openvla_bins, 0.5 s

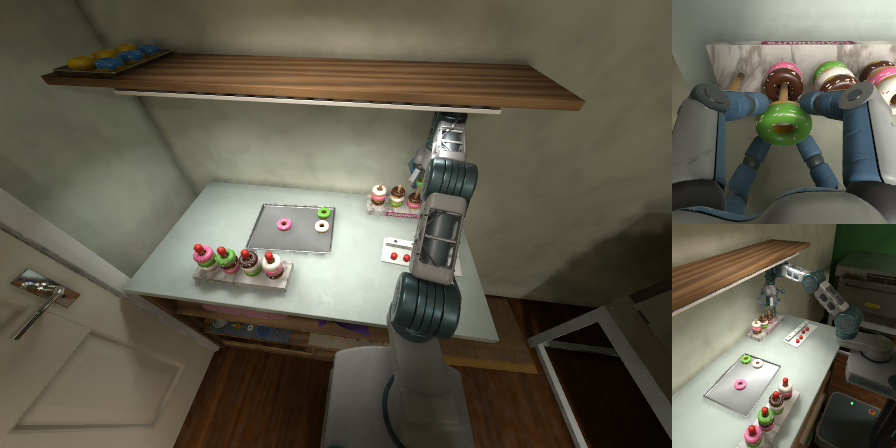R 332 -168 874, 4 55 83, -60 -65 46, 49, tips 0 -34 157, 35 0 156, 0 34 157, -35 0 156. Base. Camera 708, 0 -66 -75

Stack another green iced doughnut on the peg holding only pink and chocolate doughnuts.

129 156 159 128 127 129 54 128 128 127 128 128 129 128 128 128 128 128 129 128 128 128
